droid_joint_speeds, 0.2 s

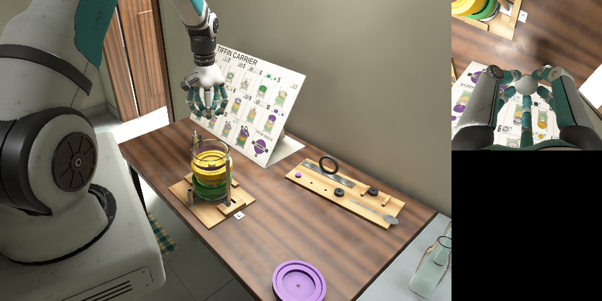R joints -48 44 86 -1 50 -21, 467 451 919, 0 -1 -100, 36 93 -1, 40, tips 0 -29 146, 27 -8 146, 16 22 146, -16 23 146, -27 -9 147. Torso joints 708. Base. Camera 132 -368 1384, 35 74 -57, 89 -45 -3

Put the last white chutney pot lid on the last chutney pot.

[-0.26, 0.39, -0.57, 0.03, 0.17, 0.11, 0.84, 0.000, 0.000, 0.000, 0.000, 0.000, 0.000, 0.000, 0.000, 0.000, 0.000, 0.000, 0.000, 0.000, 0.000, 0.000, 0.000, 0.000, 0.000, 0.00]
